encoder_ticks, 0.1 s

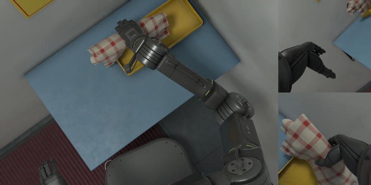R joints 25 23 -34 98 15 -64 25, 577 -124 123, 14 2 -99, 97 22 15, 50, tips 17 8 104, 18 71 105, 3 70 105, -10 70 102, -23 68 92. L joints -36 65 -43 136 -62 -68 104, 268 253 91, 45 8 -89, -89 -8 -46, 74, tips 13 5 105, 17 -80 107, 3 -83 105, -11 -83 102, -23 -82 89. Torso joints 872. Base. Camera 257 -40 1296, 12 -4 -99, -40 -92 -1
2336,2309,1665,3159,2218,1322,2327,50,17,8,104,18,71,105,3,70,105,-10,70,102,-23,68,92,1642,2784,1558,3593,1342,1280,3230,74,13,5,105,17,-80,107,3,-83,105,-11,-83,102,-23,-82,89,872,0,0,2048

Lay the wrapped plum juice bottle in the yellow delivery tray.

2366,2359,1689,3086,2326,1389,2237,35,17,53,88,17,46,101,4,58,103,-10,64,101,-23,66,92,1641,2784,1558,3593,1341,1279,3230,74,13,5,104,17,-83,106,4,-83,105,-11,-83,103,-24,-82,89,872,0,0,2048
